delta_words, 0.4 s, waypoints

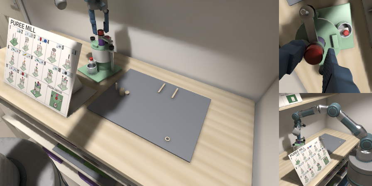R -186 330 781, 1 100 1, -92 1 -39, 36. Base. Camera 546, 4 68 73, 100 -6 0

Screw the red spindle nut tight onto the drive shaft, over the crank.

R right 12 near 10 ccw 55 B500500500
